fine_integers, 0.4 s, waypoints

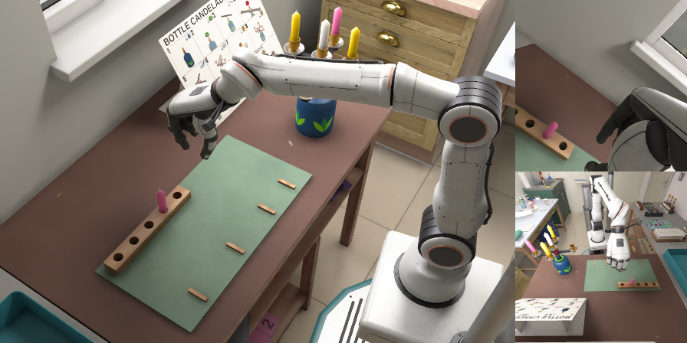R 656 35 982, -1 0 -100, 98 -17 -1, 18, tips 21 39 176, 22 95 178, 9 61 105, -14 57 94, -30 56 84. Camera 187 834 1934, 24 -62 -75, -93 -37 1
65553,3522,98159,-23992,-20124,68,1757,2139,3905,17649,2161,9464,17820,918,6119,10483,-1408,5728,9397,-3005,5581,8430

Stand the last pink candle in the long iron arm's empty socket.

71701,12236,91502,-23155,-21108,-39,1727,2119,3913,17648,2152,9425,17807,913,6108,10481,-1412,5728,9406,-2995,5600,8412
